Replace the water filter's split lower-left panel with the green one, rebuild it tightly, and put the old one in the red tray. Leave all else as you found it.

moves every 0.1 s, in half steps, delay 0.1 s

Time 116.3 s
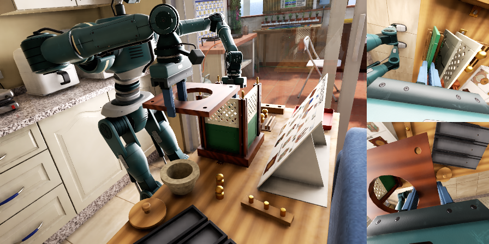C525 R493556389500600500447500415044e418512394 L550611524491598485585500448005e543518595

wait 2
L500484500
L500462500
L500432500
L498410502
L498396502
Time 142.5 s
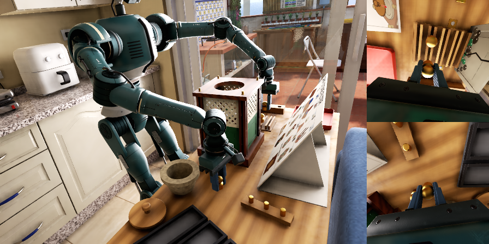C525 R516620392500600500433500426026e446539405 L586615514501600500419500559026e547523566

R514394519500488500500 L466396495e495426526
R517396523500486502500 L458400493
R520394527500484502500 L451402490500498502500
R520396528500484500500 L449404490
R520398528500482500500 L447404489502498500500
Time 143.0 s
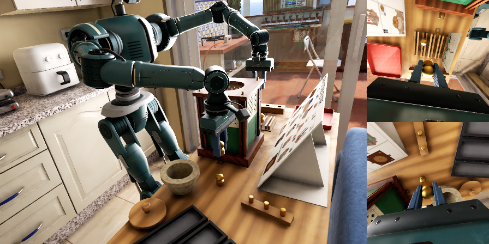C525 R520589397500600500442500419026e445523402 L576585512500600500419500558026e545502575

R520396528500482500500 L447402489502498500500
R520398528500482500500 L444404487
R525400532500482500500 L441410484500498502500
R531408542502482502500 L431422474
R538418555500480502500 L421436463500498500500
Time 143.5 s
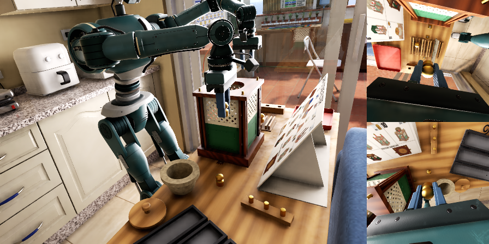C525 R524565404500600500454500411026e449514404 L563563508501600501418500557026e541492577

R547440570500480500500 L415458454500498500500e484460471
R556462580500480498500 L409476447
R558482584500482500500 L409492445500498502500
R556494580500484500500 L415498446
R544500562500488500500 L436500458
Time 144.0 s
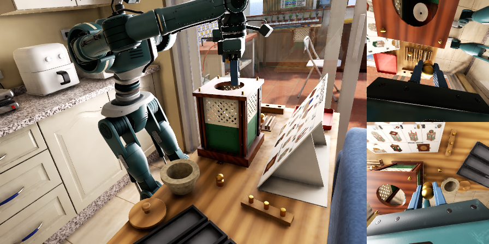C525 R537551423500600500471500404026e463507415 L541553495501600501417500555026e537483568

R529502541500492498500 L457502470
R512500520 L479500486
L493500495
hold
hold
